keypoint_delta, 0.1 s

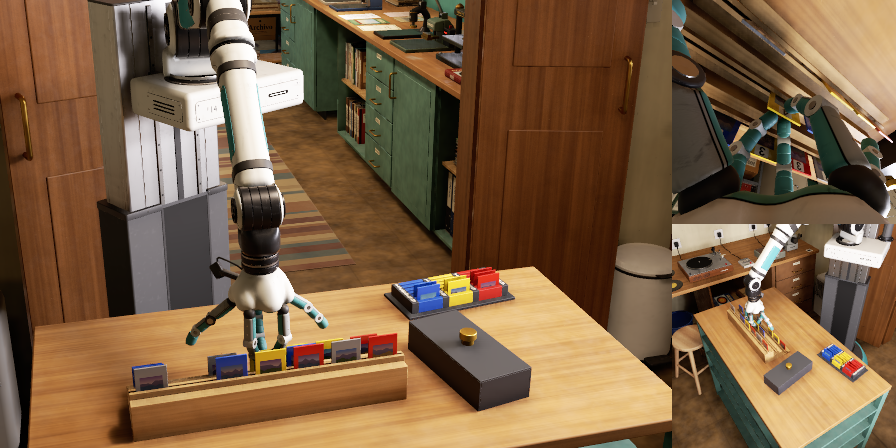R -118 771 1343, 0 100 0, 100 0 -4, 152, tips 0 -119 127, 13 -4 147, 69 95 129, -9 13 147, -16 -5 147. Base. Camera 858, 0 38 93, 100 0 0

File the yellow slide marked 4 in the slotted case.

R501500500504500501495500501t500500500i498501500m500500500r501499500l501501500
